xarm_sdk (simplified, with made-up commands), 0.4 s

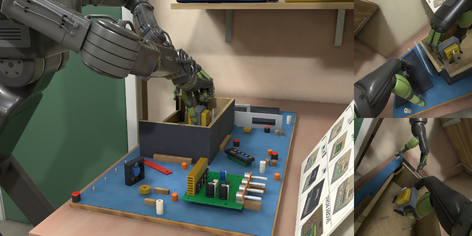R 450 84 74, 22 20 -96, 22 94 25, 61, tips 16 9 124, 23 84 125, 6 85 125, -10 43 56, -22 41 51. L 420 238 89, 17 -4 -98, -97 17 -18, 96, tips 15 12 123, 21 -106 124, 4 -106 125, -13 -107 122, -28 -104 102. Base. Camera 517 -1015 390, -11 95 -29, 99 12 -1
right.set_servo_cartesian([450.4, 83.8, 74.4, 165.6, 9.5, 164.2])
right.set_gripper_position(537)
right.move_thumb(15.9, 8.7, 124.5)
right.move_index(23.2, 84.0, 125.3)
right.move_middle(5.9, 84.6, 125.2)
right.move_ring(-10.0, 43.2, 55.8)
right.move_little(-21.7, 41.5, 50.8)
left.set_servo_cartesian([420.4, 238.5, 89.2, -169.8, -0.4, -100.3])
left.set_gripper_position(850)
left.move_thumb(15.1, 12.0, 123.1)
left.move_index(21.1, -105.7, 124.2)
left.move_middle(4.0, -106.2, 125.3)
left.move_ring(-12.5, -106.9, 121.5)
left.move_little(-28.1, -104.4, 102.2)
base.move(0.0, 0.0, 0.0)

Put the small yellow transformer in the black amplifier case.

right.set_servo_cartesian([450.4, 84.0, 74.6, 165.6, 9.4, 164.3])
right.set_gripper_position(406)
right.move_thumb(16.9, 39.3, 119.2)
right.move_index(22.8, 68.5, 124.3)
right.move_middle(5.7, 70.8, 122.4)
right.move_ring(-10.3, 42.6, 56.1)
right.move_little(-21.3, 41.5, 50.8)
left.set_servo_cartesian([419.8, 238.3, 89.5, -169.8, -0.4, -100.3])
base.move(0.0, 0.1, 0.0)
